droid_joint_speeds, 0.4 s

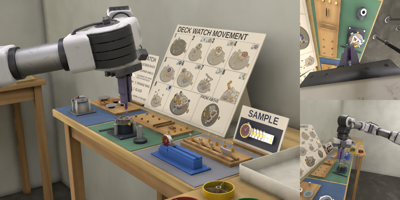R joints 29 98 -85 109 -82 92 131, 667 206 940, 2 1 -100, -78 -63 -2, 8. Torso joints 610. Base. Camera 369 -1132 1281, 26 93 -25, 96 -28 -5

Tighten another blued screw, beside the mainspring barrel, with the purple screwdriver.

[0.00, 0.02, 0.01, -0.01, 0.03, 0.00, 0.55, 1.00, 0.000, 0.000, 0.000, 0.000]
